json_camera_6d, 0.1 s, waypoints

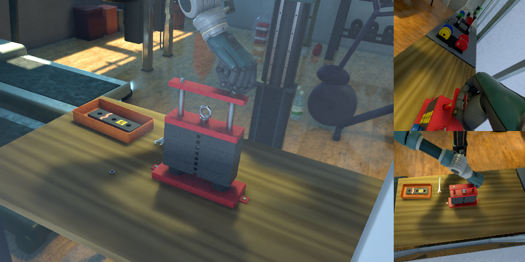R 85 -82 804, -7 87 49, 82 34 -47, 0, tips 18 40 105, 19 50 107, 6 45 62, -10 43 56, -22 42 51. Base. Camera 1395, 7 -87 -49
{"arm": {"position": [0.085, -0.082, 0.804], "rotation": [0.569, -0.371, 0.734, 0.819, 0.335, -0.465], "gripper": 0.000, "thumb": [0.018, 0.040, 0.105], "index": [0.019, 0.050, 0.107], "middle": [0.006, 0.045, 0.062], "ring": [-0.010, 0.043, 0.056], "little": [-0.022, 0.042, 0.051]}, "base": [0.000, 0.000, 0.000]}

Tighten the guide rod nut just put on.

{"arm": {"position": [0.081, -0.078, 0.797], "rotation": [0.565, -0.367, 0.739, 0.822, 0.332, -0.463], "gripper": 0.001, "thumb": [0.017, 0.033, 0.106], "index": [0.018, 0.061, 0.107], "middle": [0.006, 0.044, 0.071], "ring": [-0.010, 0.040, 0.062], "little": [-0.022, 0.040, 0.056]}, "base": [0.000, 0.000, 0.000]}
